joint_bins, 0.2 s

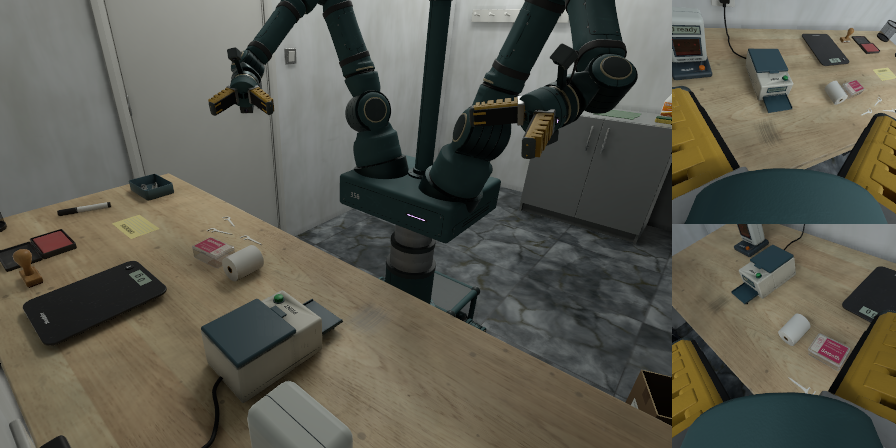R joints 26 -1 5 129 74 48 51, 479 -217 315, 63 68 -36, 73 -68 0, 87. L joints 41 -13 -4 130 72 58 62, 410 352 350, 82 -47 -31, -46 -88 13, 87. Torso joints 154. Camera 1019 594 511, -64 -61 -46, -69 73 0

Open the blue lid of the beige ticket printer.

128 128 128 128 128 128 128 254 124 133 135 127 133 112 130 188 128
